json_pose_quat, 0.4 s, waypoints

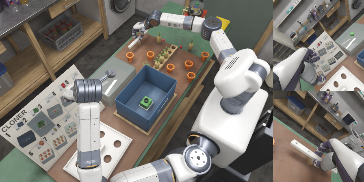R 731 -392 70, 3 0 -100, 100 0 3, 13, tips 15 33 124, 24 61 125, 6 61 125, -10 40 63, -21 39 57. L 520 280 337, 0 0 -100, -99 17 0, 59, tips 15 -10 124, 21 -85 126, 4 -84 125, -12 -85 122, -27 -87 109. Base. Camera 105 510 1022, 33 -46 -82, -82 -58 -1
{"right": {"position": [0.731, -0.392, 0.070], "rotation": [0.012, 0.706, 0.708, 0.012], "gripper": 0.013, "thumb": [0.015, 0.033, 0.124], "index": [0.024, 0.061, 0.125], "middle": [0.006, 0.061, 0.125], "ring": [-0.010, 0.040, 0.063], "little": [-0.021, 0.039, 0.057]}, "left": {"position": [0.520, 0.280, 0.337], "rotation": [0.001, -0.644, 0.765, -0.001], "gripper": 0.059, "thumb": [0.015, -0.010, 0.124], "index": [0.021, -0.085, 0.126], "middle": [0.004, -0.084, 0.125], "ring": [-0.012, -0.085, 0.122], "little": [-0.027, -0.087, 0.109]}, "base": [0.000, 0.000, 0.000]}

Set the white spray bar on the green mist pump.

{"right": {"position": [0.730, -0.392, 0.126], "rotation": [0.013, 0.706, 0.708, 0.015], "gripper": 0.000, "thumb": [0.017, 0.048, 0.119], "index": [0.023, 0.052, 0.123], "middle": [0.005, 0.052, 0.122], "ring": [-0.010, 0.040, 0.059], "little": [-0.020, 0.040, 0.054]}, "left": {"gripper": 0.060, "thumb": [0.015, -0.009, 0.124], "little": [-0.028, -0.087, 0.109]}}
